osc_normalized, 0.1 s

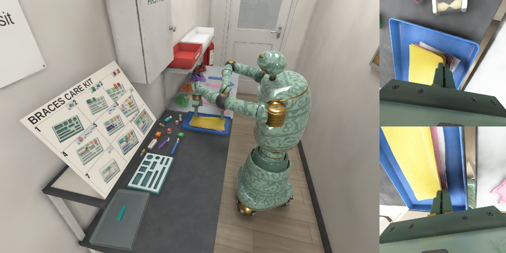R 402 -36 40, 0 29 -96, 0 -96 -29, 2. L 597 -34 36, -3 27 -96, 1 -96 -28, 2. Base. Camera 344 1214 887, 19 -78 -60, -97 -24 0

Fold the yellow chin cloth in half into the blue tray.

[-0.001, -0.003, 0.002, -0.007, 0.000, 0.000, 1.00, 0.002, -0.003, 0.000, -0.007, 0.000, 0.000, 0.95, 0.000, 0.000, 0.000]
